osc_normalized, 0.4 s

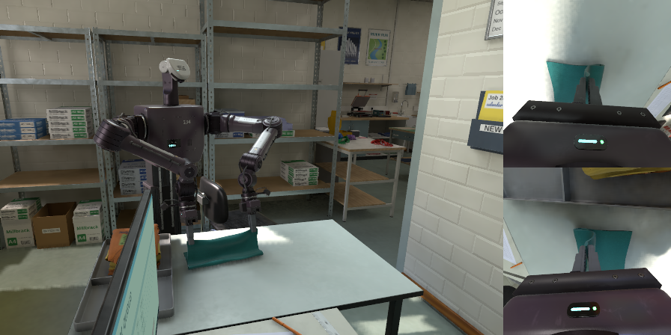R 455 -125 90, 32 -9 -94, -91 25 -33, 5. L 512 134 91, 32 -8 -95, 91 -25 33, 5. Base. Camera 1467 -639 662, -76 60 -24, 62 78 2

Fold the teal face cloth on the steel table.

[-0.137, 0.038, -0.183, -0.030, -0.132, 0.001, 0.91, -0.102, 0.029, -0.190, -0.040, -0.140, 0.002, 0.90, 0.000, 0.000, 0.000]
